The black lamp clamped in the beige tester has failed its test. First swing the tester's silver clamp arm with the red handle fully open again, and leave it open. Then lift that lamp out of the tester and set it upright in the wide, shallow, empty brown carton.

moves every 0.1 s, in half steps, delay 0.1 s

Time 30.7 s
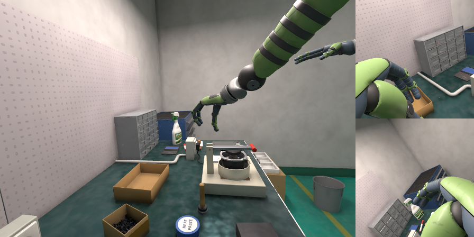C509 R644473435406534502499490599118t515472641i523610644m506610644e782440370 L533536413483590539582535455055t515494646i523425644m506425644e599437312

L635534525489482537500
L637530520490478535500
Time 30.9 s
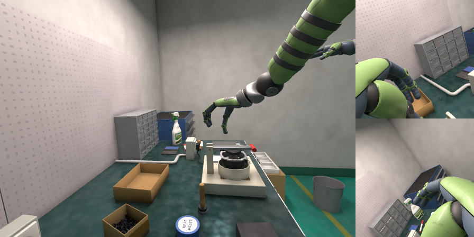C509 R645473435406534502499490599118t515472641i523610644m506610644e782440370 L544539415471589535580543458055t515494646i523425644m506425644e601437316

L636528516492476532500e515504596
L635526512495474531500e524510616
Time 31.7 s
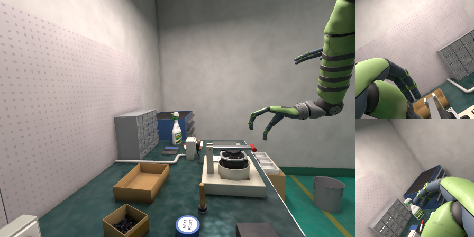C509 R645473435406534502499490600118t515472641i523610644m506610644e782440370 L586546417437576517573565480055t515494646i523425644m506425644e616442355

L546506500500488506500
L527502499
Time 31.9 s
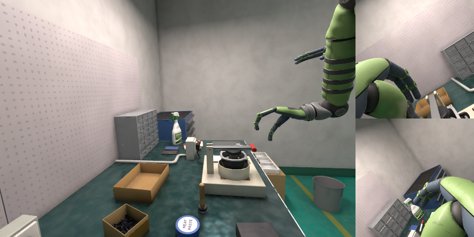C509 R645473435406534502499490600118t515472641i523610644m506610644e782440369 L590547417435575515573567483055t515494646i523425644m506425644e619443360

hold
hold
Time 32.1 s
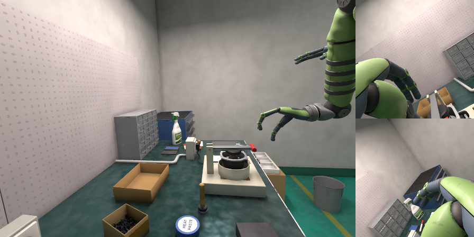C509 R645473435406534502499490600118t515472641i523610644m506610644e782440369 L592547417434574514572567484055t515494646i523425644m506425644e620444361

L499500498
hold
L496506499501500502500t500497500i500503500m500503500
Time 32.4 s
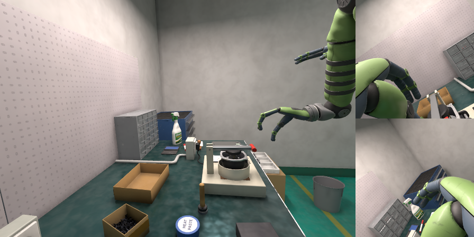C509 R645473435406534502499490600118t515472641i523610644m506610644e782440370 L592547417434574514572567484055t515494646i523425644m506425644e620444361

L484522501502498506500t500493501i500505499m500502499
L470542506504498511500t500499500i500501500m500501500
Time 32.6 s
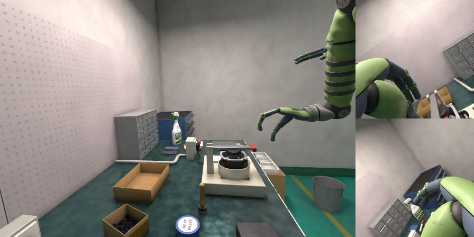C509 R645473435406534502499490600118t515472641i523610644m506610644e782440370 L591548417433573514572568485050t515492646i523427644m506427643e620445363

L458560507504500518500t500494501i500504499m500502500
L454566509504500518500t500501500i500499501m500501501
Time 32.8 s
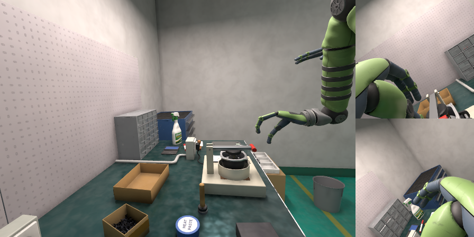C509 R645473435406534502499490600118t515472641i523610644m506610644e782440370 L587553418430570515568572486048t515490646i523428643m506427643e620449369

L454560507502500514500
L456550506503500509500
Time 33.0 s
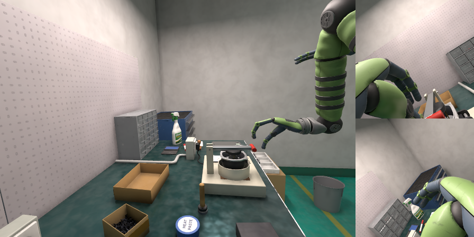C509 R645473435406534502499490600118t515472641i523610644m506610644e782440370 L582559419427566515565575486047t515490647i523428644m506428644e620455377

L461538504
L470528504
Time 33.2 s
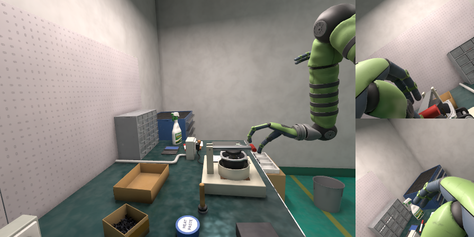C509 R645473435406534502499490600118t515472641i523610644m506610644e782440370 L579563420425564515563576487048t515490646i523427644m506428644e619458380

L484514501
hold
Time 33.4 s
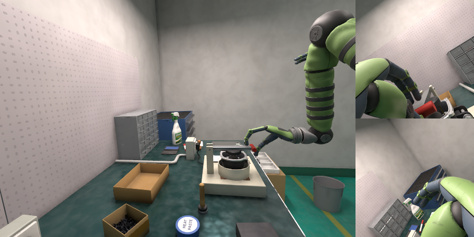C509 R645473435406534502499490600118t515472641i523610644m506610644e782440370 L577565421425564516563577487048t515491646i523427644m506428644e618460382

hold
hold
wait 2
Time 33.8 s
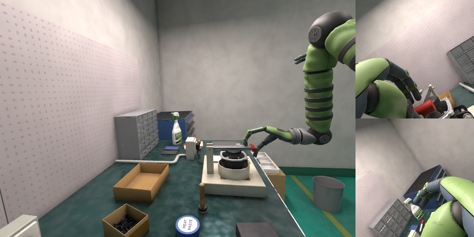C509 R645473435406534502499490600118t515472641i523610644m506610644e782440370 L576565420425564516563577487048t515491646i523427644m506428644e618460382

L501498496
hold
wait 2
